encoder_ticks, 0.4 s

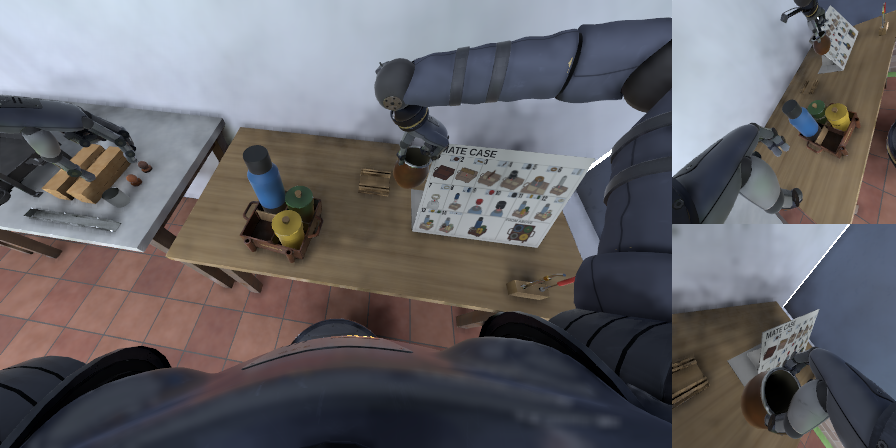R joints 108 34 -115 103 81 -104 146, 520 -241 303, 0 0 -100, 14 -99 0, 58, tips 16 10 124, 24 82 125, 6 83 125, -10 43 56, -22 42 51. L joints 113 87 -99 104 115 -72 -33, 454 389 401, 0 -1 -100, -64 77 0, 56, tips 15 -11 125, 24 -82 125, 6 -82 125, -10 -40 66, -21 -40 59. Torso joints 747. Base. Head -5 60. Camera 116 -6 705, 50 -4 -87, -9 -100 0
3273,2438,736,3220,2968,869,3710,58,16,10,124,24,82,125,6,83,125,-10,43,56,-22,42,51,3335,3035,921,3232,3357,1231,1670,56,15,-11,125,24,-82,125,6,-82,125,-10,-40,66,-21,-40,59,747,0,0,2048,1992,2731

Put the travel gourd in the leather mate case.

3270,2434,736,3211,2967,871,3705,43,17,28,122,23,72,124,7,76,123,-10,43,56,-21,41,52,3332,3029,919,3225,3357,1234,1667,56,16,-11,125,24,-82,125,6,-82,125,-10,-40,66,-21,-40,59,747,-91,0,2048,1992,2731
